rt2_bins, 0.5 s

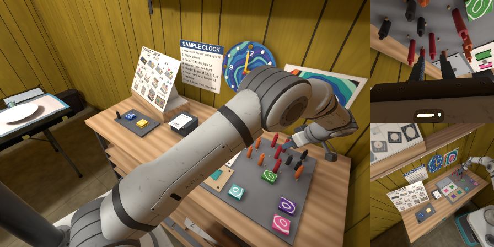R 746 -50 120, 14 46 -88, -96 29 0, 30. Camera 114 -206 660, 46 63 -63, 79 -61 -4

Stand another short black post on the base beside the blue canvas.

0 137 112 113 130 127 128 186
